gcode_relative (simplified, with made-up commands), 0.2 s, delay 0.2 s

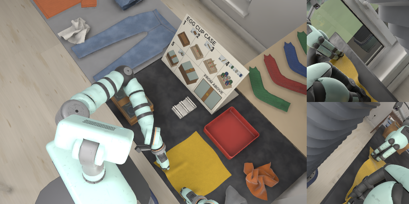R 302 -207 13, 0 1 -100, -1 100 1, 0, tips 15 40 101, 18 49 105, 5 44 103. L 299 -38 12, 0 0 -100, 0 100 0, 0, tips 11 -45 103, 18 -39 104, 3 -40 104. Base. Camera 122 -228 1228, 24 36 -90, 82 -57 0

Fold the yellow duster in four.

T2 G91 G1 X0.1 Y0.3 Z3.9
T2 M100 (thumb) -2.6 16.0 9.5
T2 M100 (index) 1.4 -9.7 5.6
T2 M100 (middle) -0.7 -6.0 3.0
